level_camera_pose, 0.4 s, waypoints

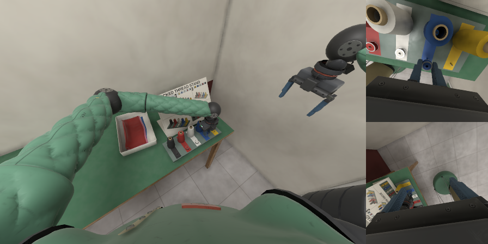R 449 334 372, 0 100 0, 43 0 -90, 110. L 155 675 467, 0 100 0, 84 0 55, 24. Base. Head -8 50. Camera 746, 0 77 64, 100 0 0
R612583343500600500543500410110 L539669367500600500584500555024 B500500500 E500500

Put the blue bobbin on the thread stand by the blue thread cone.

L539674367500600500584500555019
